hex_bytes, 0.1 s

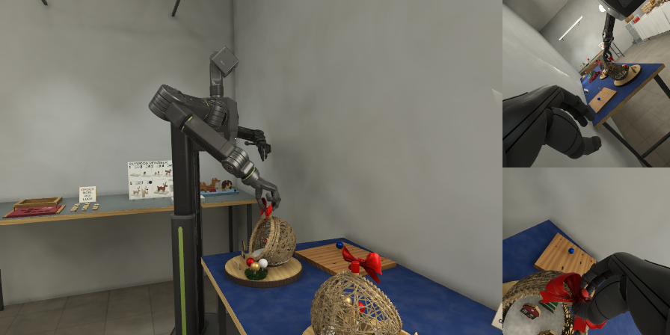R 53 253 1163, 10 99 4, 95 -10 28, 16, tips 13 25 104, 20 53 105, 5 54 105, -8 35 52, -18 33 47. L 67 145 1967, 10 91 -41, -23 42 88, 22, tips 12 -22 104, 20 -56 106, 5 -57 105, -8 -34 56, -18 -33 50. Base. Camera 473, 0 10 100, 100 2 0

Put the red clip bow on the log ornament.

80480A80B8397FA801FBC800800800800800800800800800800800800800800800800800800800800800B97800800800800800800800800800800800800800800800800800800
